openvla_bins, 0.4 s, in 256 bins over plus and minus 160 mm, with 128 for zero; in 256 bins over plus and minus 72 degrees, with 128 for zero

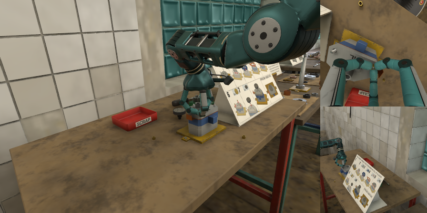R 130 29 656, 8 94 33, -79 26 -55, 6, tips 0 -12 135, 10 6 135, -9 5 135. Base. Camera 346, -8 -94 -34

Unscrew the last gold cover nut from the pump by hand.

128 128 128 121 47 98 0 128 129 129 127 128 128 129 127 128 128 128 128
